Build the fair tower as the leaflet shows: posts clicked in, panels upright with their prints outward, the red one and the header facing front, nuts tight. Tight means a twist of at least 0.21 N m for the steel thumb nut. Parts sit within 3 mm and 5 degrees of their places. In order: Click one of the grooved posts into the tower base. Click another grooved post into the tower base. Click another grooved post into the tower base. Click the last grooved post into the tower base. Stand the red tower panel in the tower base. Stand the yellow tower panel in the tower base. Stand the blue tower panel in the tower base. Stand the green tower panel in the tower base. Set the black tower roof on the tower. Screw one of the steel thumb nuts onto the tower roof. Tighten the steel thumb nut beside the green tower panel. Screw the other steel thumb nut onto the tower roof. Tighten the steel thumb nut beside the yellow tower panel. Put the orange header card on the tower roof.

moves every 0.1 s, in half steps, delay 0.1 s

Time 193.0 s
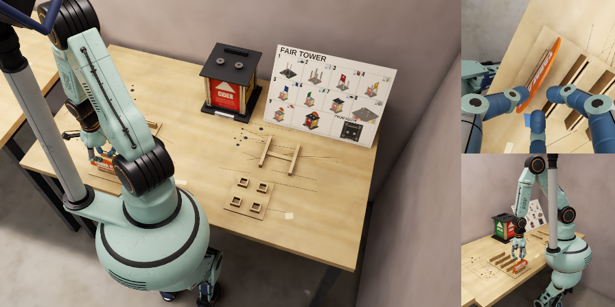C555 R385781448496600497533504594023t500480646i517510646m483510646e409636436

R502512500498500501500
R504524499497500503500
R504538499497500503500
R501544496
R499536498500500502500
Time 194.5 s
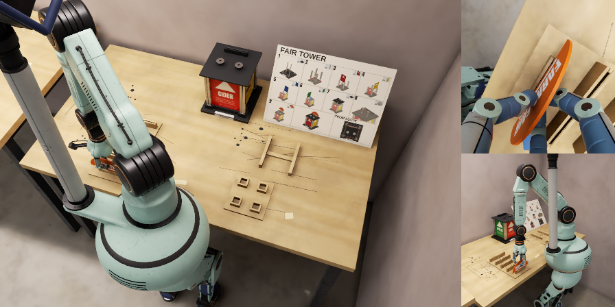C555 R385795448494600495533507594007t500489647i510506647m491506647e402646447

Rm505497499
Rt500508496i491495495m508495495
Rt500521488i476486483m522486482
R500496500t500531478i465480467m533480465
R502482500t500532476i464479463m535479461
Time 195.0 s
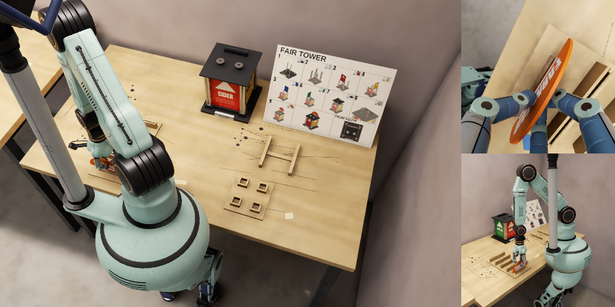C555 R385795448494600495533507594000t500490646i506504645m495504645e402646446

R504462501
R507444506i466479464
R514430512
R534422531
R556418549
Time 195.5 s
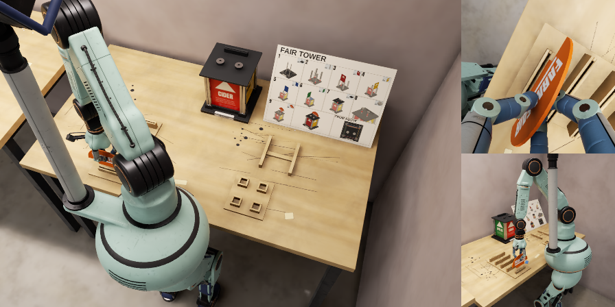C555 R387783449494600495533507594000t500492645i505504644m496504645e411637439

R573426563
R583434574
R586442577
R590446580
R590448580501500496500
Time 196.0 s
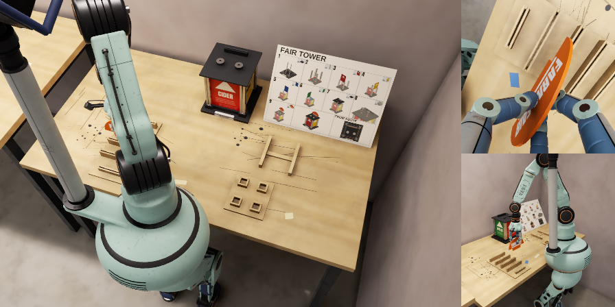C555 R408762468493600494532508594000t500492645i505504644m496504645e434626428

R591448582
R591448582503500495500
R591450580
R590450580503500495500
R589452582505500495500
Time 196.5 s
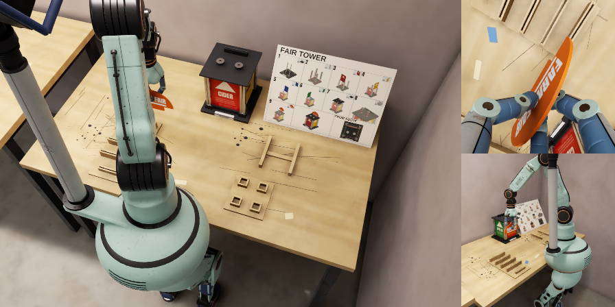C555 R433747490494600496533506594000t500492645i505504644m496504645e442626429

R591454582
R591454580503502497500
R593456583503502497500
R591458580503500497500
R591462582505500497500
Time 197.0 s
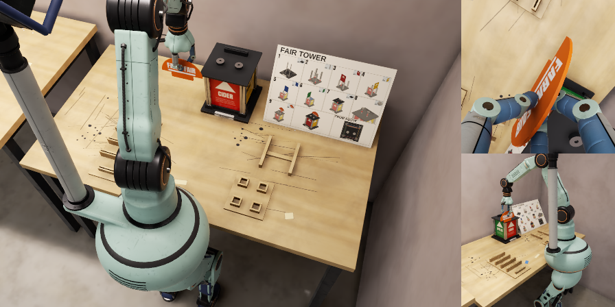C555 R455735510496600499534503594000t500492645i505504644m496504645e448630436

R593468583
R594476585
R594484585501500496500
R594496585
R593510581
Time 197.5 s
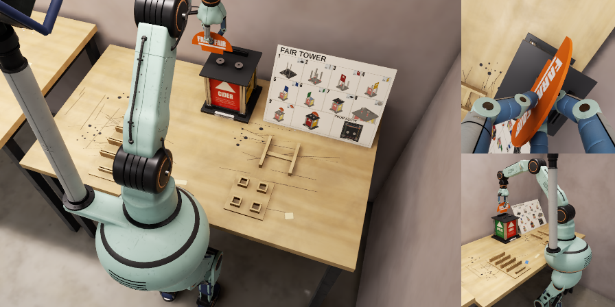C555 R484727535497600500534501594000t500492645i505504644m496504645e461647456

R574534566
R552550548
R526550527
R508540510
R501522502
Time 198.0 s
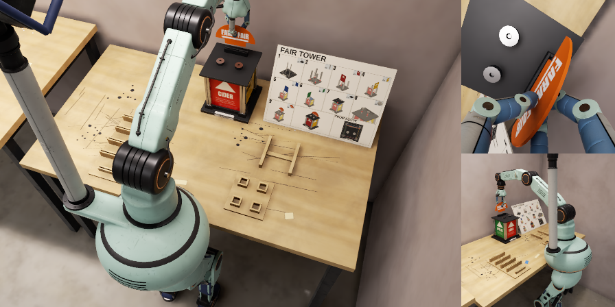C555 R498737548498600500534501594000t500492645i505504644m496504645e469665467

R500508500
hold
hold
R500506500504504501500
R500512500506506501500
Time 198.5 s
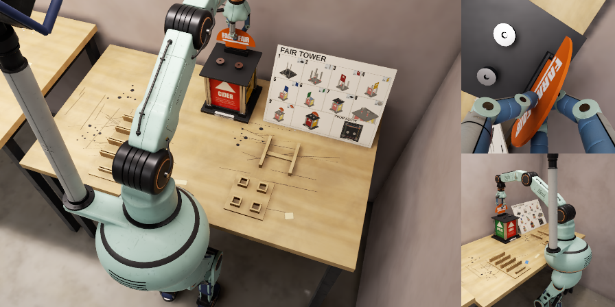C555 R498739548498600501534500594000t500492645i505504644m496504645e469664467

R500510500
R502506500
hold
hold
hold
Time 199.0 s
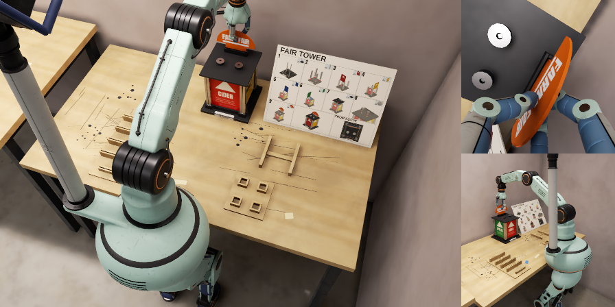C555 R499741548497600503536498593000t500492645i505504644m496504645e469663466

hold
R500502500
R500504500498498501500
R500508500
R500512500500500500500
R500512500
R500510500
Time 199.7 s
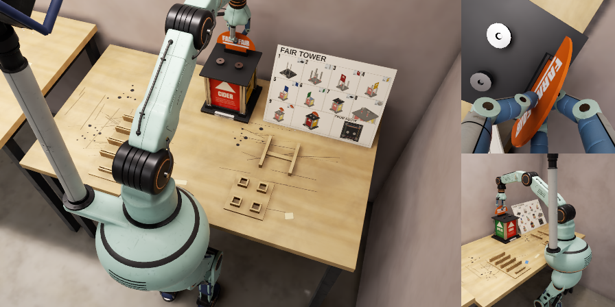C555 R499743548497600502536499593000t500492645i505504644m496504645e469664467

R500512500
R500512500
R500512500
R500510500
R500510500
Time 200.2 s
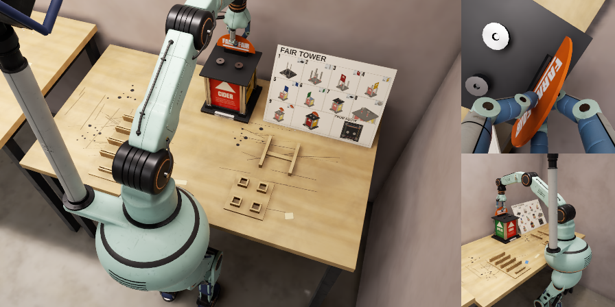C555 R499746548497600503536499593000t500492645i505504644m496504645e470665467

hold
R500500500
hold
hold
hold
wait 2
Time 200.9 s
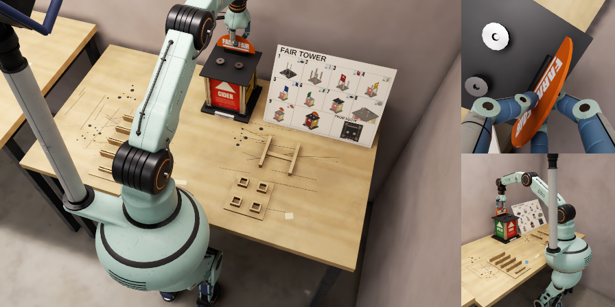C555 R499746548497600503536499593000t500492645i505504644m496504645e470665467

Rt500522486i474484477m526483476
Rt500507497i491495495m509494495
Rt500499500i501501500m499501500
Rt500497500i503502500m497502500
Rt500496499i503502499m497502499
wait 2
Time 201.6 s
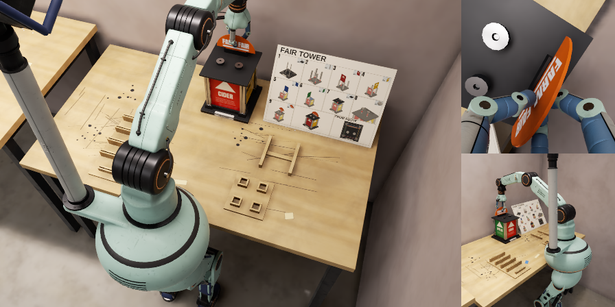C555 R499746548497600503535499593006t500488645i509507645m493507645e470665467

Rt500499501i503501501m496501501
R500494500t500497501i505502502m493502501
R500478500t500496501i505502502
R500458498i504501501m495501501
R498440491t500498501
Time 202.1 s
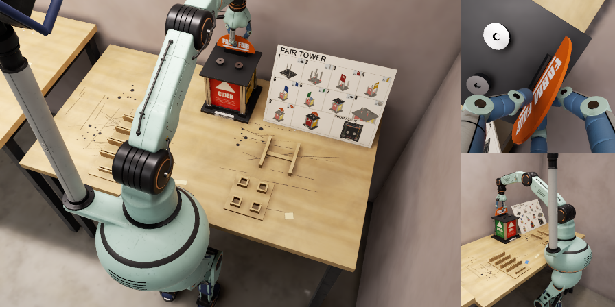C555 R499743548497600503535499593016t500484646i513509646m486509646e469664466

R491434477t500492501i507504501m493504501
R479450450498500500500t500481500i517510500m483510500
R468468420497500497500t500481500i517510500m483510500
R460476395
R455476382499500498500i506503500m494503500
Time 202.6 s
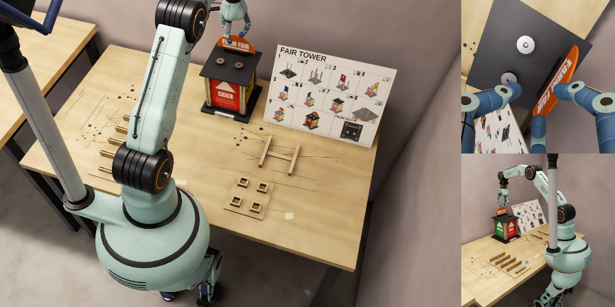C555 R495730538498600502535499593048t500467647i527516647m473516647e465650457

R457478389496500499500
R465482409496500499500
R475488436496500499500
R483492459
R492496482
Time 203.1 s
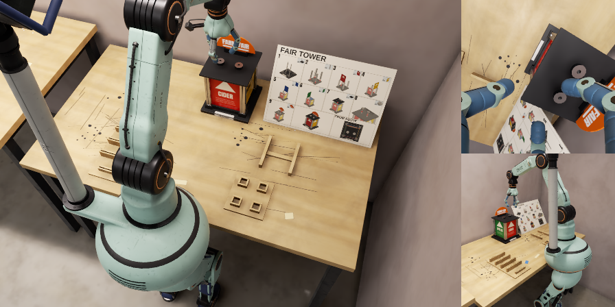C555 R484725510500600501535499594059t500462647i532519646m467519647e455629433

R497500495
hold
hold
hold
hold
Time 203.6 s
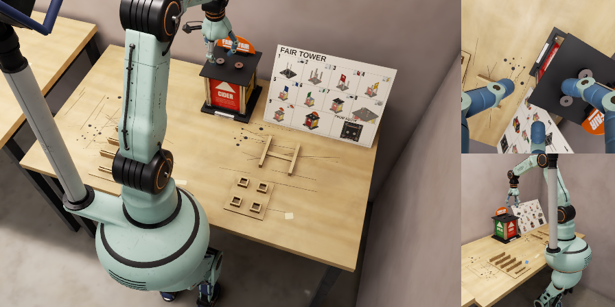C555 R483725508500600500535500594059t500462647i532519646m467519647e455629433

hold
hold
hold
hold
hold
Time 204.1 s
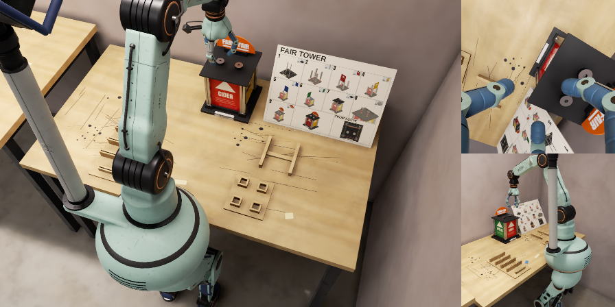C555 R483725508500600500535500594059t500462647i532519646m467519647e455629433

hold
hold
hold
hold
hold
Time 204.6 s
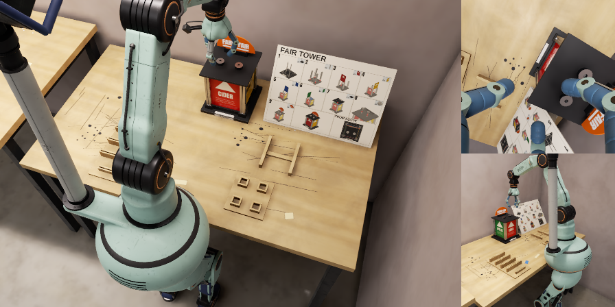C555 R483725508500600500535500594059t500462647i532519646m467519647e455629433

done
